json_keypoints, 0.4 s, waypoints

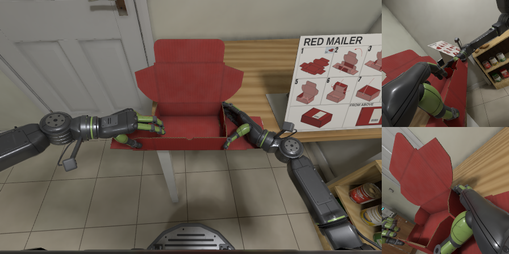R 454 -89 849, -3 99 -10, 100 3 3, 96, tips 14 -36 106, 21 130 107, 4 131 108, -13 131 104, -31 127 80. L 387 124 872, 15 -58 -80, -19 78 -60, 80, tips 15 1 124, 24 -95 126, 7 -94 125, -10 -40 66, -22 -39 60. Base. Head 0 54. Camera 89 1 1333, 59 0 -81, 0 -100 0
{"right": {"points": [457.0, -208.1, 860.5, 395.6, -90.5, 847.1, 511.5, -86.8, 850.1], "thumb": [14.3, -36.5, 105.9], "index": [21.0, 129.7, 107.1], "middle": [4.3, 130.6, 108.1], "ring": [-12.8, 130.6, 104.1], "little": [-31.2, 127.2, 80.2]}, "left": {"points": [368.6, 193.6, 967.9, 377.3, 162.5, 841.9, 396.3, 84.7, 902.3], "thumb": [15.2, 0.9, 124.5], "index": [24.0, -94.5, 125.7], "middle": [6.8, -94.2, 125.2], "ring": [-9.8, -39.9, 66.1], "little": [-21.5, -38.7, 59.8]}, "base": [0.0, 0.0, 0.000], "head": [0.000, 0.944]}

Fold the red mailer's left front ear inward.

{"right": {"points": [456.1, -206.9, 844.9, 394.8, -88.7, 837.3, 510.8, -85.5, 837.9], "thumb": [13.7, -32.4, 108.9], "index": [21.2, 125.4, 109.9], "middle": [4.5, 130.2, 107.6], "ring": [-12.7, 130.6, 104.0], "little": [-34.2, 128.3, 77.1]}, "left": {"points": [421.3, 131.3, 961.7, 422.6, 119.5, 832.1, 427.4, 30.9, 879.2], "thumb": [15.0, 1.0, 124.5], "index": [23.9, -93.9, 125.7], "middle": [6.8, -93.8, 125.2], "ring": [-9.8, -39.9, 66.0], "little": [-21.3, -38.6, 59.8]}}
